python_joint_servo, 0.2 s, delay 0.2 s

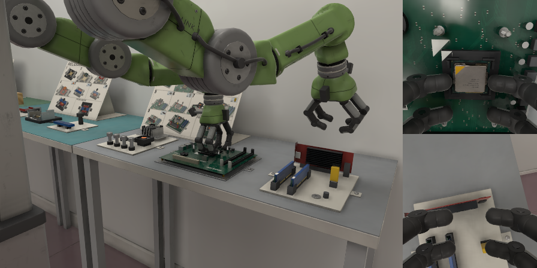R joints 17 -19 70 58 152 102 -129, 568 -335 1021, 42 -7 -91, -17 -99 0, 30, tips 18 -23 130, 18 23 131, -18 23 131, -18 -23 131. L joints -22 9 46 36 149 108 -12, 538 -4 900, 1 -7 -100, 100 0 1, 33, tips 18 24 131, 18 -25 131, -18 -25 131, -18 26 131. Torso joints 832. Base. Camera -232 -488 1192, 79 56 -25, 58 -82 1
right.servo_j([0.305, -0.332, 1.229, 1.016, 2.647, 1.780, -2.248])
right.gripper.move(0.030)
right.move_thumb(0.018, -0.023, 0.130)
right.move_index(0.018, 0.023, 0.131)
right.move_middle(-0.018, 0.023, 0.131)
right.move_ring(-0.018, -0.023, 0.131)
left.servo_j([-0.384, 0.151, 0.808, 0.624, 2.604, 1.879, -0.214])
left.gripper.move(0.033)
left.move_thumb(0.018, 0.024, 0.131)
left.move_index(0.018, -0.025, 0.131)
left.move_middle(-0.018, -0.025, 0.131)
left.move_ring(-0.018, 0.026, 0.131)
torso.move(0.832)
base.move(0.000, 0.000, 0.000)

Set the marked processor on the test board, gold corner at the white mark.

right.servo_j([0.320, -0.359, 1.244, 1.023, 2.602, 1.891, -2.061])
left.servo_j([-0.384, 0.108, 0.931, 0.645, 2.529, 2.024, -0.283])
left.move_middle(-0.018, -0.024, 0.131)
left.move_ring(-0.018, 0.022, 0.130)
